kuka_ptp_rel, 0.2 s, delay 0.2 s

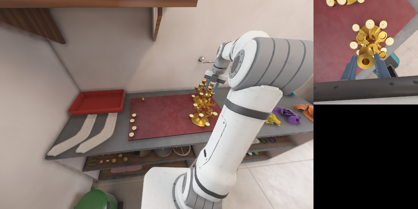R joints 19 17 91 0 72 18, 547 -169 296, 0 0 -100, -60 -80 0, 35. Torso joints 457. Base. Camera 5 152 691, 71 2 -70, 3 -100 0

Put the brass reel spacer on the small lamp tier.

PTP_REL {A1 0.68, A2 -0.96, A3 1.58, A4 0.01, A5 -0.64, A6 -0.69}
GRIP(0.3)
